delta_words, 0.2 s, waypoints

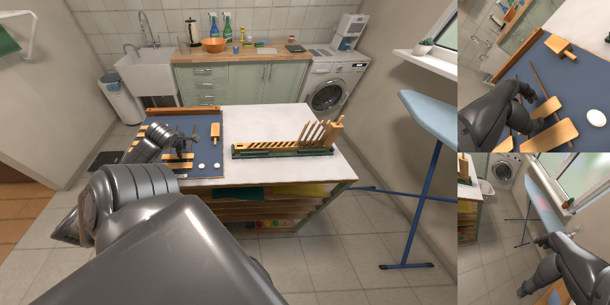R 530 220 -191, 0 100 0, 74 0 67, 96, tips 15 -12 123, 21 106 124, 4 106 125, -13 107 122, -28 104 102. L -218 510 459, -10 100 1, 3 1 -100, 39, tips 15 -20 124, 23 -74 125, 7 -74 126, -10 -40 66, -22 -40 59. Base. Head 48 48. Camera 1413, -1 75 66, 100 1 0

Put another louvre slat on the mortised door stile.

R right 0 tipaway 0t500500500 L down 14t500500500i500500500m500500500r500500500l500500500 B500500500 E500500
